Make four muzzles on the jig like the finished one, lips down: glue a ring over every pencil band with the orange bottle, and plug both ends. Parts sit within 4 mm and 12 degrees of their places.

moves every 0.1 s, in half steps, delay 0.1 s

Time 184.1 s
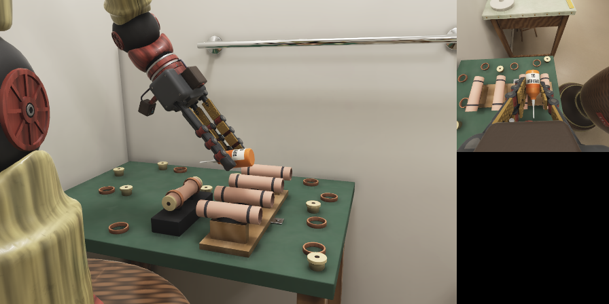C515 R500546415563574475463500407030e454415364

R564500400471500431500
R551508421478500446500
R535516445485498462500
R519520468492498479500
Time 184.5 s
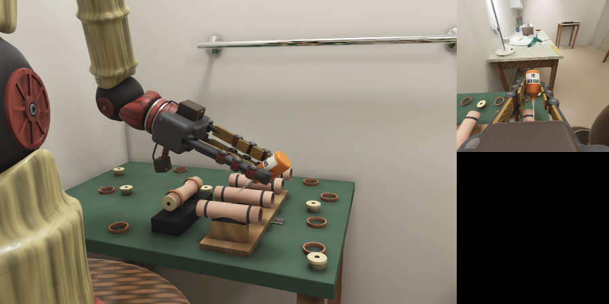C515 R512548397587536465463500407030e451426376

R507516484497500490500
R502508496
hold
hold
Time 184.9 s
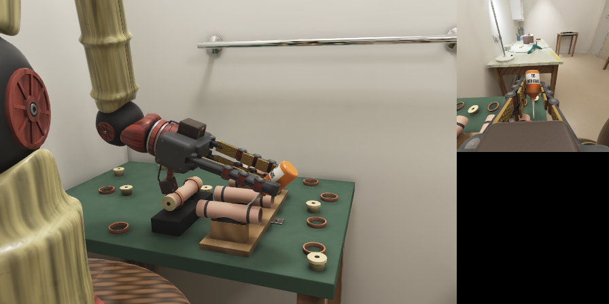C515 R513551395589529465463500407030e451432382

hold
hold
hold
R503498498
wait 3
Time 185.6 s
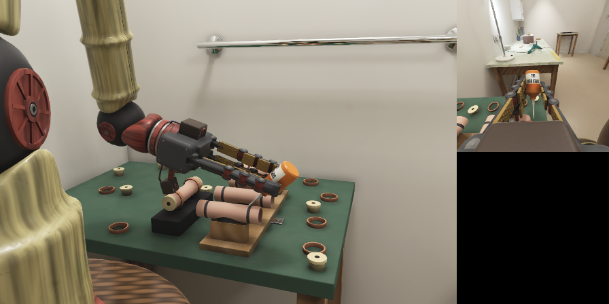C515 R514551395589529465463500407030e452432382

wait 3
R506506503
R512512509
R514514513
R510508513
R507498512
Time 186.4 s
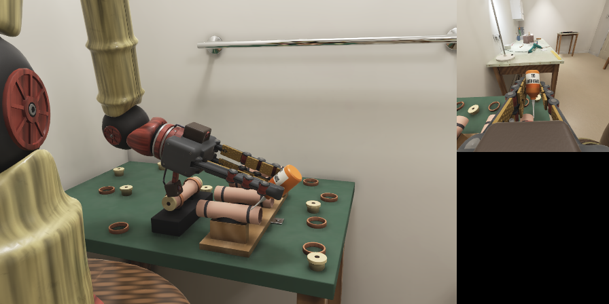C515 R516553396589529465463500407030e453435385

R504492511
R505492513
R506496515
R508500514
